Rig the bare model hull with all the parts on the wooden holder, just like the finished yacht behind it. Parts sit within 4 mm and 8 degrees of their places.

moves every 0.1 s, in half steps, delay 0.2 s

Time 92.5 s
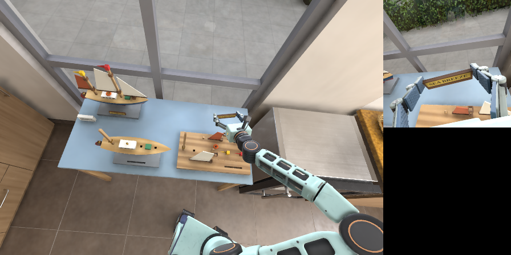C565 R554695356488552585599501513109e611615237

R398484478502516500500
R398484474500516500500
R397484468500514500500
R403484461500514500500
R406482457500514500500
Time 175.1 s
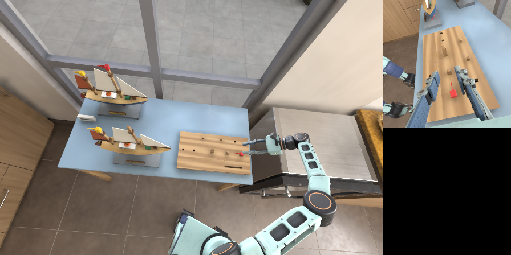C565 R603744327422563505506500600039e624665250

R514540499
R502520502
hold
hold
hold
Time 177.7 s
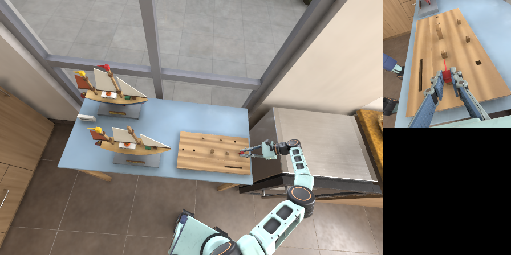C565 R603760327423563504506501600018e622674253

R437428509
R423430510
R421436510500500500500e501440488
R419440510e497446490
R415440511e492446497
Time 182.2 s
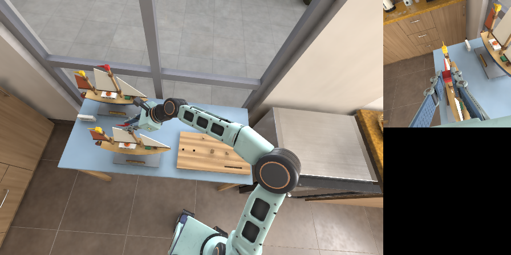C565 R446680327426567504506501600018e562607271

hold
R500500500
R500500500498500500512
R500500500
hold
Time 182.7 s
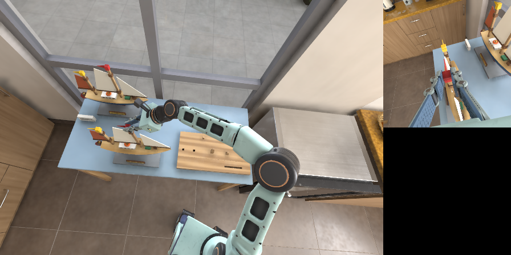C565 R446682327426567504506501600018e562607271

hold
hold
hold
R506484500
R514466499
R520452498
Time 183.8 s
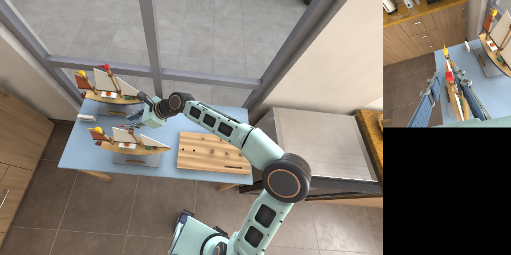C565 R452667326426567504506501600031e566600262

R543442461500500500500
R539450465
R528464476
R519476484
R508488493
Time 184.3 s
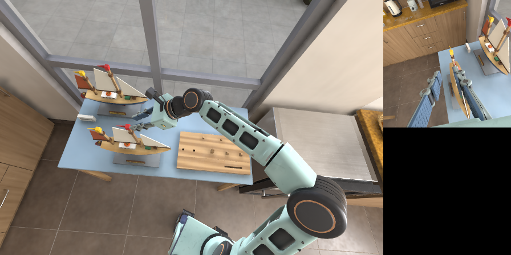C565 R463651318426567505507501600031e572592247

R502498498
hold
hold
R500500500500500500540
R500500500500500500540
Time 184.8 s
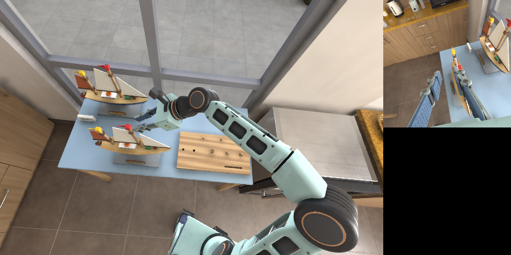C565 R465649316426567504506501600031e572591246

R500500500500500500540
R500500500500500500540
R500500500500500500540
R500500500500500500540
R500500500500500500540
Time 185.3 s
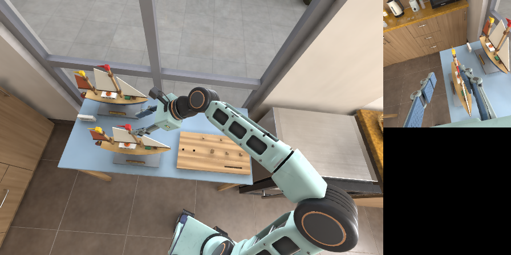C565 R465649316426567504506501600073e572591246

R500500500500500500540
R500500500500500500530
hold
hold
hold
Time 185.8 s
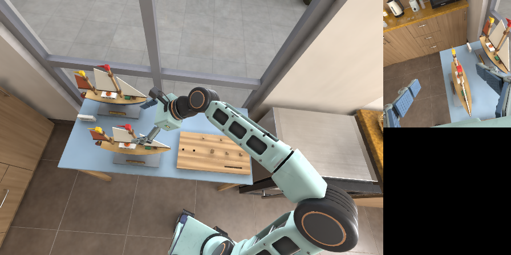C565 R465649316426567504506501600138e572591246

hold
hold
hold
hold
hold
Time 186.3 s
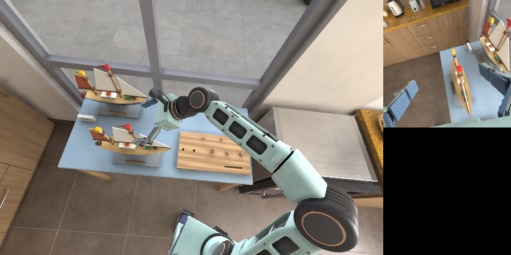C565 R465649316426567504506501600138e572591246

hold
hold
hold
hold
hold
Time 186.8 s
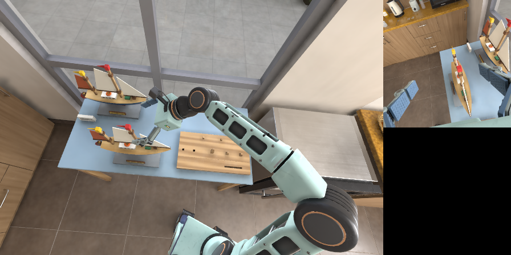C565 R465649316426567504506501600138e572591246

done
